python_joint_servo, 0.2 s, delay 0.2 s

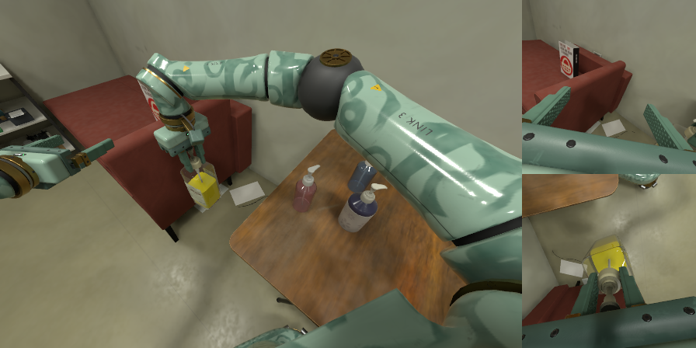R joints 107 1 -101 61 -109 101 -4, 568 16 198, -1 0 -100, -53 85 0, 31. L joints 98 67 -98 117 19 -30 -95, 621 236 286, 88 -40 -27, -42 -91 -2, 110. Torso joints 272. Base. Head -20 48. Camera 171 -24 555, 63 -23 -74, -34 -94 0
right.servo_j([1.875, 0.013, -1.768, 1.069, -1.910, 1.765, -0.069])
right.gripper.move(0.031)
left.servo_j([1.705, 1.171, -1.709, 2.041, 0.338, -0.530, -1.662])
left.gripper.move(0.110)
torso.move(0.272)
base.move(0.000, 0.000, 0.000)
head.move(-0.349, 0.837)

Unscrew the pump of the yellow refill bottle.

right.servo_j([1.880, 0.021, -1.765, 1.085, -1.911, 1.766, -0.061])
right.gripper.move(0.025)
left.servo_j([1.706, 1.173, -1.708, 2.050, 0.339, -0.538, -1.660])
base.move(-0.048, -0.033, -0.032)
head.move(-0.347, 0.837)
